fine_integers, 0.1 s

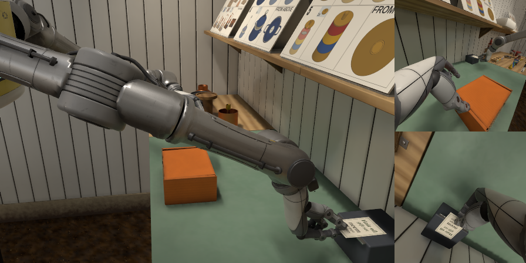R 874 -323 869, 93 5 -37, -37 -2 -93, 0, tips 17 44 134, 18 57 135, 7 47 80, -11 43 71. L 595 157 942, -8 -70 -71, -91 34 -23, 50, tips 11 -6 134, 16 -96 135, 7 -47 80, -11 -43 72. Base. Camera 532 -886 1304, 8 94 -35, 100 -9 -1
87437,-32348,86861,-15120,14390,-9684,0,1738,4364,13439,1781,5676,13530,714,4699,7972,-1088,4343,7118,59535,15713,94208,13552,-21461,8073,4976,1119,-557,13413,1581,-9622,13548,699,-4683,7989,-1079,-4343,7152,0,0,0

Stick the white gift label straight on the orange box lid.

87141,-32394,87286,-15129,14392,-9682,34,2238,7964,11539,2481,2576,11630,713,4696,7596,-1087,4339,6839,59577,15717,94180,13552,-21461,8072,4993,1150,-543,13415,1637,-9679,13563,700,-4684,7998,-1077,-4336,7152,-16,-10,-2
